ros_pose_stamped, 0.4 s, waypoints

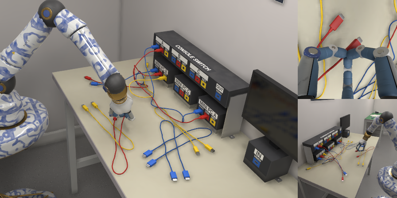R 495 -190 49, 36 35 -87, 92 -30 25, 1, tips 0 -9 133, 6 3 130, -8 6 133. Base. Camera -52 -1284 909, 43 73 -53, 88 -47 7
pose: {position: {x: 0.4952, y: -0.1901, z: 0.0489}, orientation: {x: -0.765, y: -0.590, z: -0.258, w: 0.032}}
gripper: {position: 0.0009}
thumb: {thumb_x: 0.0000, thumb_y: -0.0092, thumb_z: 0.1327}
index: {index_x: 0.0059, index_y: 0.0031, index_z: 0.1297}
middle: {middle_x: -0.0076, middle_y: 0.0056, middle_z: 0.1330}
base: {forward: 0.0000, left: 0.0000, turn_left: 0.000}

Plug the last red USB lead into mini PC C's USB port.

pose: {position: {x: 0.4946, y: -0.1904, z: 0.0519}, orientation: {x: -0.764, y: -0.590, z: -0.258, w: 0.033}}
gripper: {position: 0.0000}
thumb: {thumb_x: 0.0000, thumb_y: -0.0025, thumb_z: 0.1275}
index: {index_x: 0.0001, index_y: 0.0001, index_z: 0.1256}
middle: {middle_x: 0.0023, middle_y: -0.0016, middle_z: 0.1249}
base: {forward: -0.0001, left: 0.0000, turn_left: 0.000}
